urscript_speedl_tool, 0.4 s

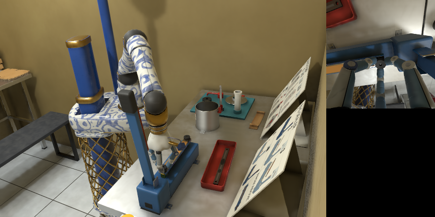R -60 629 794, 0 100 -1, -93 0 -37, 21, tips 0 -19 146, 16 10 146, -16 9 146. Base. Camera 1533, -4 45 89, 100 10 0

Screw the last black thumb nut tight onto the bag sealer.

speedl(in_tool([-0.001, 0.001, 0.001, 0.00, -0.01, 1.69]), a=5)
rq_move(242)
set_thumb([0.000, -0.023, 0.011])
set_index([0.035, 0.016, 0.018])
set_middle([-0.030, 0.022, 0.018])
set_base([0.000, 0.000, 0.000])
